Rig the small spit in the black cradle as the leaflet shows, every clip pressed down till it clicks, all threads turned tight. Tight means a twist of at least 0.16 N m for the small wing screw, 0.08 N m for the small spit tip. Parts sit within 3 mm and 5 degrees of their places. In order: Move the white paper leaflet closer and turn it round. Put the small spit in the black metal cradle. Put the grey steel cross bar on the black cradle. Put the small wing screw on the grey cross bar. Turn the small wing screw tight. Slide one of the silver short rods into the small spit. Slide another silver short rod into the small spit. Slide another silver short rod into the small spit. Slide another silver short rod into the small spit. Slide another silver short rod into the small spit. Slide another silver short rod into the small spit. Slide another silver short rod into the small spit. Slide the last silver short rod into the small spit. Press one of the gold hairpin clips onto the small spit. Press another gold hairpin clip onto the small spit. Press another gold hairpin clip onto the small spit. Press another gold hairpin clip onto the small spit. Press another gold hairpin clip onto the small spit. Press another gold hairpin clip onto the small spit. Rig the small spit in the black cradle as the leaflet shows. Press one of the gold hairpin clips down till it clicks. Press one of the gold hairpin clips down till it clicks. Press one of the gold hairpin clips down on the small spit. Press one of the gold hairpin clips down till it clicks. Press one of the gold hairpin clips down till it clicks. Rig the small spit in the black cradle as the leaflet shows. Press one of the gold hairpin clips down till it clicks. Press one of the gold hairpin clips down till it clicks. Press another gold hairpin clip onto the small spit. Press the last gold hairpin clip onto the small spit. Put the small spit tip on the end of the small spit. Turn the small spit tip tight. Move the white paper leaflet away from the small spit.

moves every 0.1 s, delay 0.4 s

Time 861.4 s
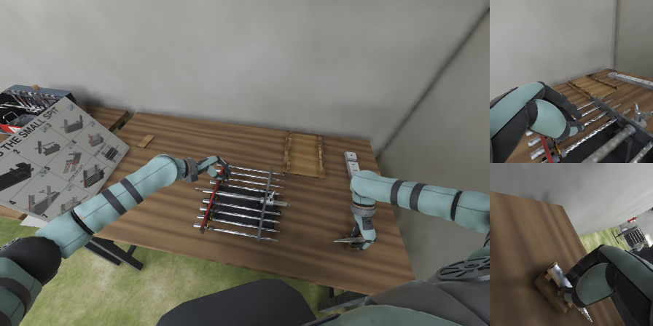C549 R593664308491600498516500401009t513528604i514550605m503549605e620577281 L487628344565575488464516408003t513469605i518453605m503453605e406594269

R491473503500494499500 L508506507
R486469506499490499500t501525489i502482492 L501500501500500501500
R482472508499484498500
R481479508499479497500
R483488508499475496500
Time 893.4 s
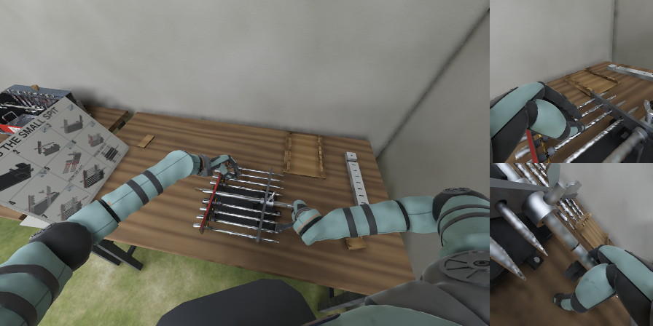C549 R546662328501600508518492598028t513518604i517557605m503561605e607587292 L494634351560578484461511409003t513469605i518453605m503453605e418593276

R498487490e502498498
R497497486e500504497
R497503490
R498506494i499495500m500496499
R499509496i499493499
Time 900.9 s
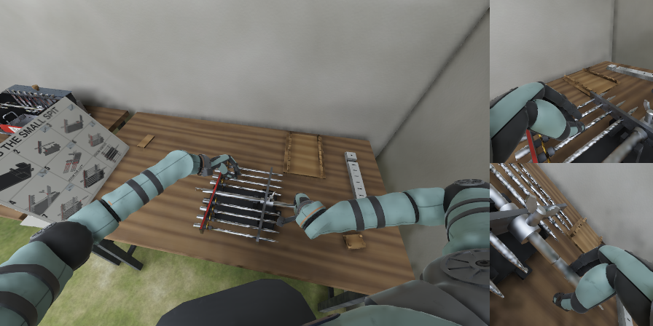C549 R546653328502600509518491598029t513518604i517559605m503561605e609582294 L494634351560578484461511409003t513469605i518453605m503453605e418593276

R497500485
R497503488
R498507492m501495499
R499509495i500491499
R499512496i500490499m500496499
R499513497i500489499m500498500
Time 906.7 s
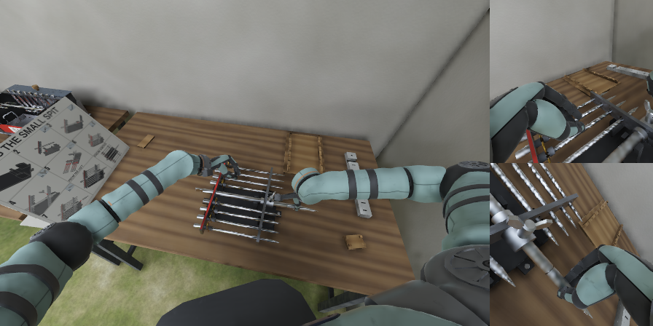C549 R546650331504596473518526595008t512528604i514549604m503549605e607575299 L494634351560578484461511409003t513469605i518453605m503453605e418593276

R500499497
hold
R500499497499500500500t501522491i503485494m501492497
Rt500508498i501495499m500497499
Rt500499500i499500500m500501500
R499500497t500499500i497501500
Rt500498500i498502500m500502500
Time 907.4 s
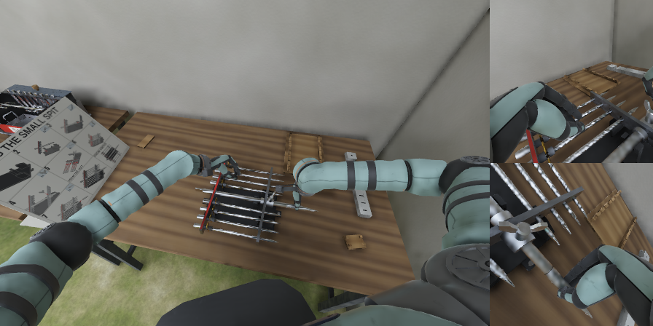C549 R545650331502593463518536592008t512528604i514548604m503549605e606573301 L494634351560578484461511409003t513469605i518453605m503453605e418593276

Rt500498500m500502500
Rt500494500i500506500m500507500
Rt500493500i501510500m500509500
Rt501495500i502510500
Ri502504500m500503500
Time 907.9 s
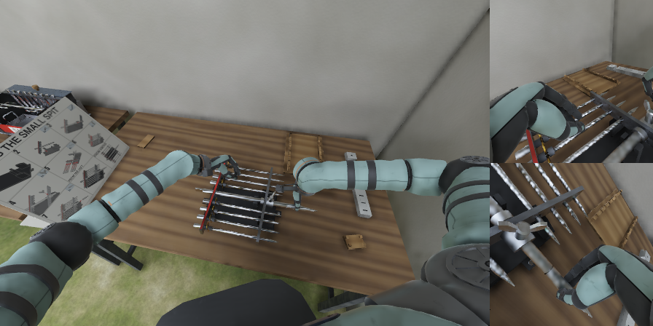C549 R546650331502593462518537591013t512526604i514551605m503551605e606573301 L494634351560578484461511409003t513469605i518453605m503453605e418593276

Ri503500500
hold
hold
R499498498505500499500
R499498497511500498500
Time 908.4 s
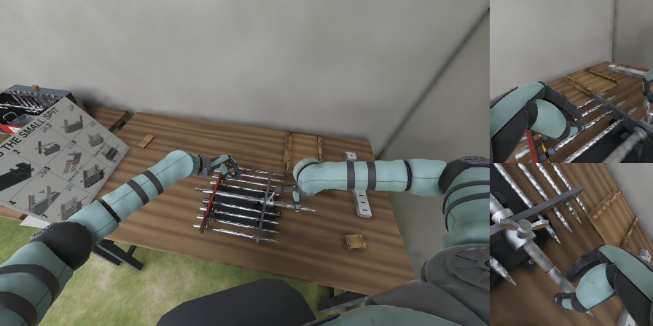C549 R545650331502592462518537591029t512519604i515561605m503560605e606573301 L494634351560578484461511409003t513469605i518453605m503453605e418593276

R500498496518499496500
R499498495524499495500
R498498494526500495500
R499499495527500495500e495523491
R499500495527500495500e493526490
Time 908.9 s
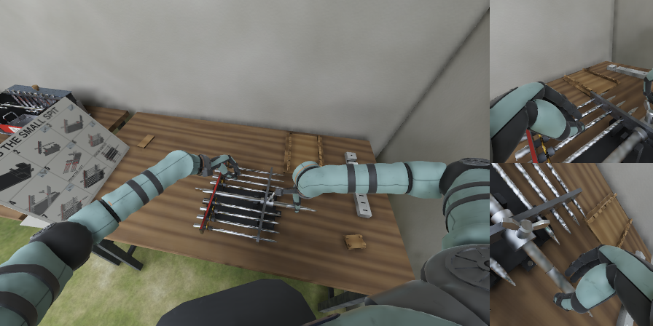C549 R545650331503595470518529594028t513519604i517560605m503560605e607574300 L494634351560578484461511409003t513469605i518453605m503453605e418593276

R498500495526500495500e492528487
R498499495520500496500e493523488
R499499496514500497500t500502500i500499500m500497500e495516492
R500500498507500498500t500504500i500497500m500495500
Rm500495500
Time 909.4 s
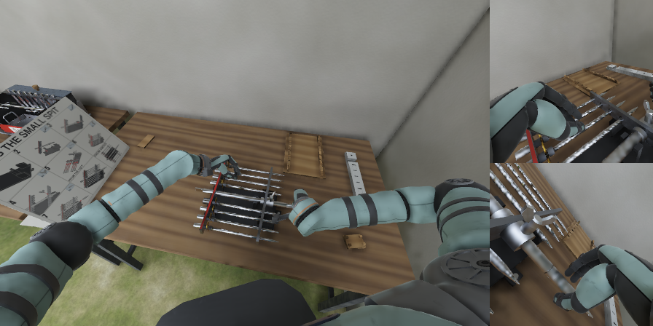C549 R546650330512598518518481596028t513519604i517560605m503560605e606585295 L494634351560578484461511409003t513469605i518453605m503453605e418593276

Rt500504500i500497500m500495500
Rt500503500i500497500m500495500
Rt500503500i500497500m500495500
Rt500503501i500497501m500495500
Ri500497501m500495500
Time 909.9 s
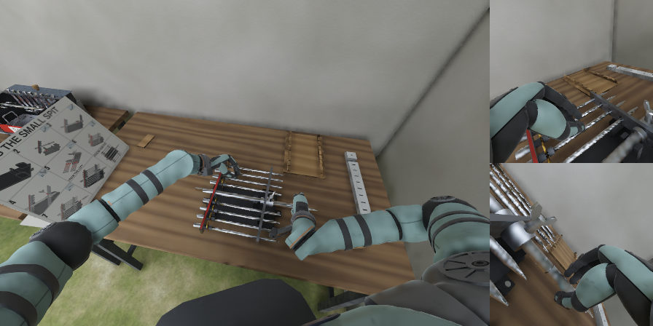C549 R545650330516591539517459590022t513522604i517557605m503556605e604592291 L494634351560578484461511409003t513469605i518453605m503453605e418593276

Rt500499500i500496500m500500499
Ri500494499
Ri500494499
Rt500502500i500499500m500499500
Rt501515496i500492497m501495498
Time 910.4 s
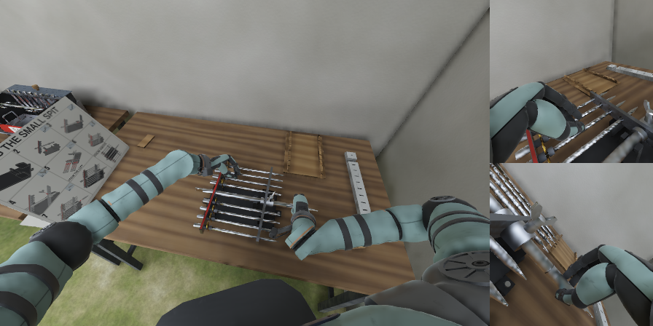C549 R545650330516591539517459590014t513525605i517554606m503550606e604592291 L494634351560578484461511409003t513469605i518453605m503453605e418593276

Rt503527490i499485493m501491497
Rt504534483i499479489m501488494
Rt504532484
Rt504532484i500479490
Rm500488495
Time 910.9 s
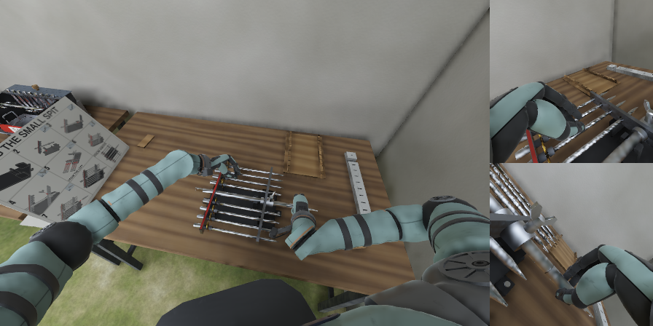C549 R546650330516591538517459590010t513527604i517549605m504550605e604592291 L494634351560578484461511409003t513469605i518453605m503453605e418593276

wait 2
R500498499497500501500
R500498500493500501500
R500498501489500502500
R500498501485500503500
R500498501483501503500
R500499501482501503500e504480511
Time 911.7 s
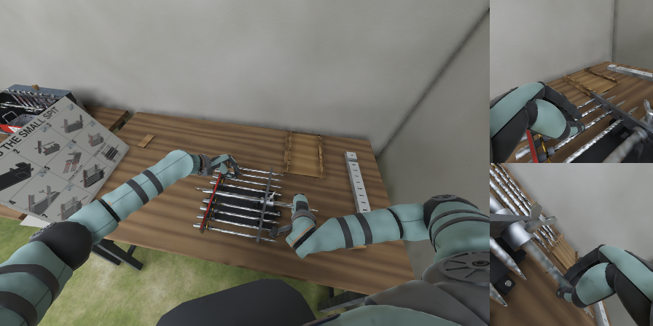C549 R546650330515592535517462591009t513527604i516549605m503549605e604591291 L494634351560578484461511409003t513469605i518453605m503453605e418593276

R500499501482500504500
R501499501482500504500
R500499501482500504500
R500499500482500504500
R500499500482500503500
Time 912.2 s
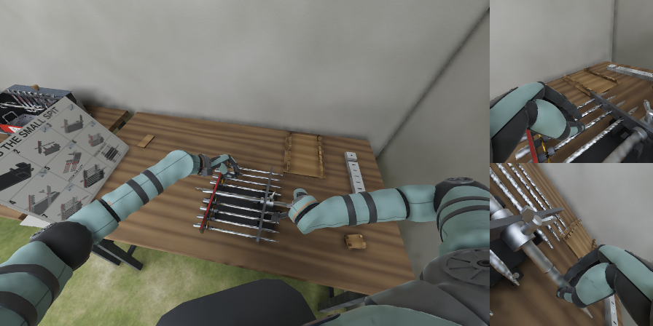C549 R546650331511599507518492598009t513527604i516549605m503548605e606583296 L494634351560578484461511409003t513469605i518453605m503453605e418593276

R500499500483500503500
R500500499487501503500
R500500498492501502500
R499500497496500501500
R499500497
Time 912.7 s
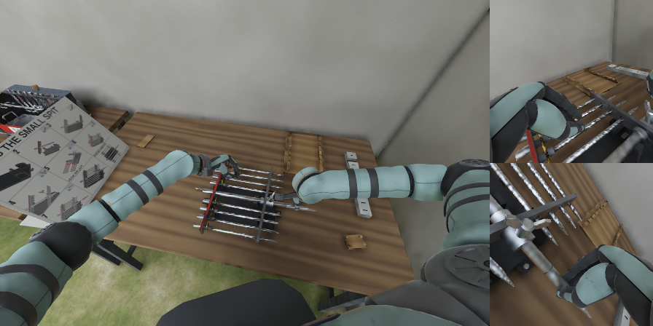C549 R546649331504596473518526595008t513527604i516548604m503548604e607574300 L494634351560578484461511409003t513469605i518453605m503453605e418593276

hold
hold
Rt501517494i500490496m500495498
Rt500499500i500499500m500499500
Ri500501500m500501500
R499501497500500499500t500498500i500501500m500502500
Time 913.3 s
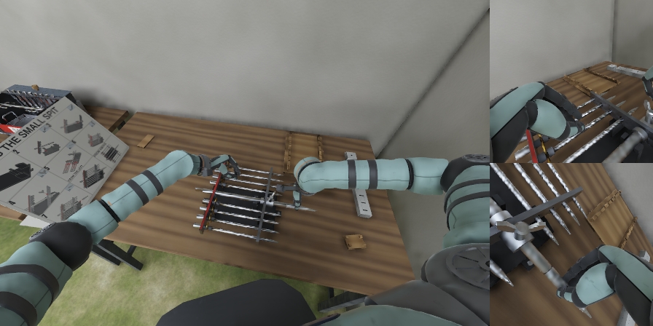C549 R546649331501593463517537591008t513528604i516548604m503548605e606572301 L494634351560578484461511409003t513469605i518453605m503453605e418593276

Rt500498500i500502500m500502500
Rt500498500i500502500m500502500
Rt500492500i500509500m500509500
R500499498t500494500i501511500m501510500
Ri502509500
Rt500499500i501502500m501503500
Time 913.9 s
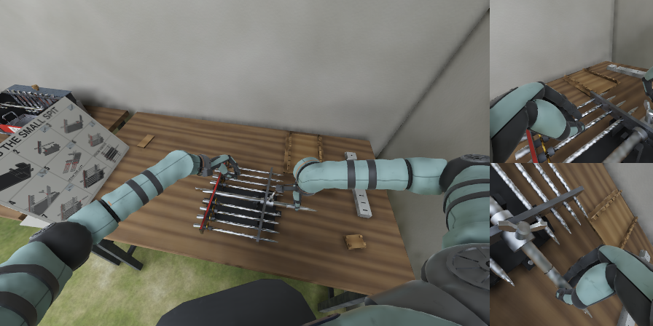C549 R545650331502593462517537591013t513525604i516551605m503551605e606572301 L494634351560578484461511409003t513469605i518453605m503453605e418593276

R499497500i501499500
R499494501m500499500
R499489502
R498484503502500501500
R494481502506501504500t500502500
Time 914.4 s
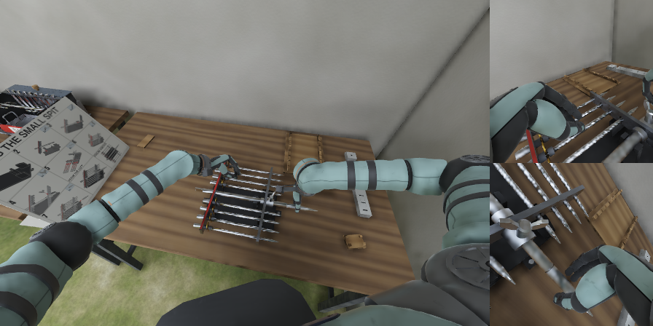C549 R546650331502593462518537591030t512519604i517562605m504561605e606573301 L494634351560578484461511409003t513469605i518453605m503453605e418593276

R490482497512502507500t501508499i500496500m500498500
R485486491518502510500t500502500i500499500m500499500
R481491487522503513500t501507498i500495499m500497499
R480496486521503513500t500497500i500501500m499500500e505518486
R482501489516502510500
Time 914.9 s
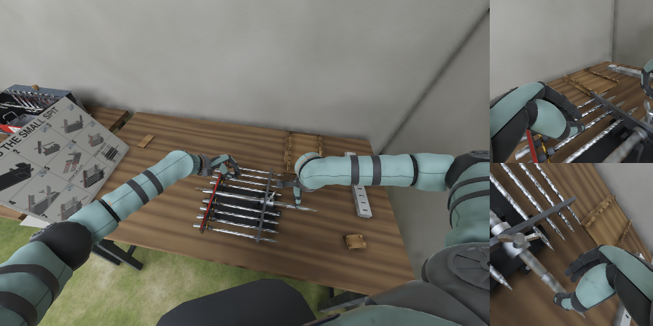C549 R544644332499594466517533593028t513519604i518560605m504560605e608570301 L494634351560578484461511409003t513469605i518453605m503453605e418593276

R485507493510502507500m500501501
R488511497505501503500
R490511500
R491508501
R493505500
